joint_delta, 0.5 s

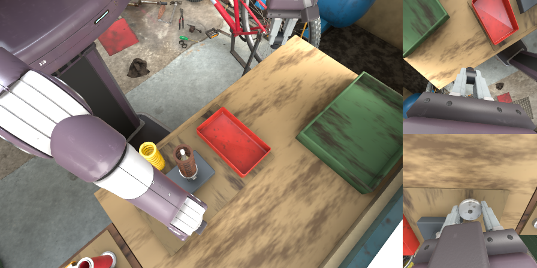R joints -4 82 17 46 0 37 4, 555 -158 59, -2 -1 -100, 0 -100 1, 52. L joints 17 35 23 79 0 43 105, 495 321 297, -1 0 -100, -85 -53 1, 20. Torso joints 874. Base. Camera 620 -158 721, -27 31 -91, 81 59 -4

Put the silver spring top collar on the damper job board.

R500581473438500502500490 L500501499498500502500480
